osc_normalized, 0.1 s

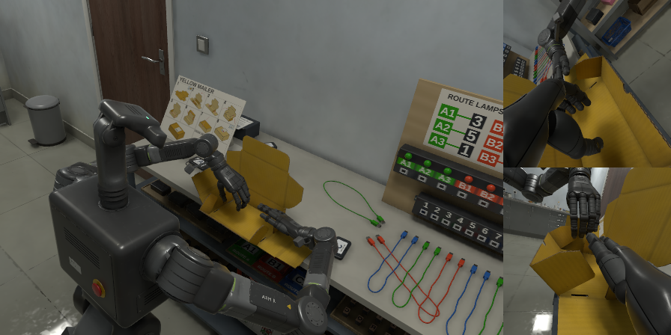R 486 -117 878, -26 61 -75, 36 78 51, 30, tips 56 104 75, 27 144 97, 4 154 102, -17 142 101, -39 123 84. L 474 36 944, 17 -3 -98, 2 100 -3, 55, tips 15 -13 124, 21 -83 126, 4 -83 126, -13 -84 122, -27 -87 110. Base. Camera -365 -675 1805, 67 51 -54, 64 -77 7

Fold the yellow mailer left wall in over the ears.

[0.000, 0.000, 0.000, 0.000, 0.000, 0.000, 0.39, 0.000, 0.000, 0.000, 0.000, 0.000, 0.000, 0.000, 0.000, 0.000, 0.000, 0.000, 0.000, 0.000, 0.000, 0.000, -0.133, -0.034, -0.021, -0.010, -0.019, 0.002, -0.26, -0.001, 0.028, 0.002, -0.002, -0.030, 0.004, 0.000, -0.025, 0.002, 0.000, -0.031, 0.000, 0.000, 0.000, 0.000, 0.000, 0.000, 0.000]
